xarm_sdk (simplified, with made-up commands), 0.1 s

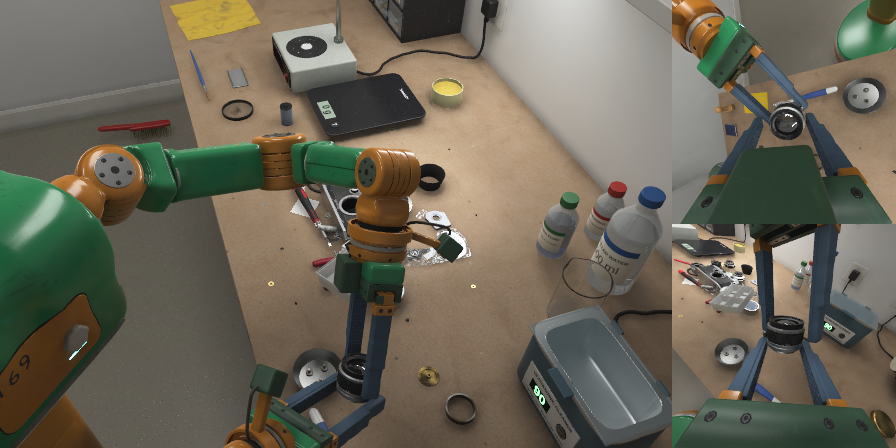R 397 161 138, 23 85 -47, 97 -17 18, 47. L 397 177 166, 15 -56 -82, -59 61 -53, 63. Camera 526 -137 783, -31 60 -74, 89 45 0
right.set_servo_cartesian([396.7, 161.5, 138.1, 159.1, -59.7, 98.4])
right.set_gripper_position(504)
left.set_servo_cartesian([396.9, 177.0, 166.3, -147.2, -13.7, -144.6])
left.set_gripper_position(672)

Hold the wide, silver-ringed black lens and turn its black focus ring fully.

right.set_servo_cartesian([396.3, 161.5, 138.7, 159.0, -59.8, 98.5])
right.set_gripper_position(398)
left.set_servo_cartesian([397.2, 175.2, 164.0, -149.9, -18.2, -134.8])
